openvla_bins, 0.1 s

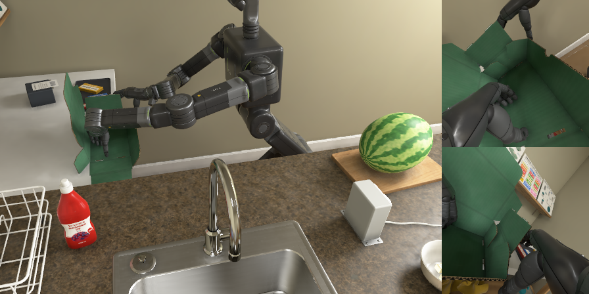R -427 -167 1630, -56 63 55, -82 -53 -22, 96, tips 15 -12 123, 21 106 124, 4 106 125, -13 107 121, -28 104 102. L -462 4 1486, -3 81 59, 34 56 -76, 62, tips 15 -8 124, 21 -86 126, 4 -85 125, -12 -85 121, -27 -87 109. Base. Camera 1740, 2 -81 -59

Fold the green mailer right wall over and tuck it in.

126 131 123 128 130 129 255 128 128 128 128 128 128 128 128 128 128 128 128 128 128 128 128 128 128 128 128 128 159 128 127 128 127 129 127 128 127 128 128 128 128 128 128 128 128 128 128
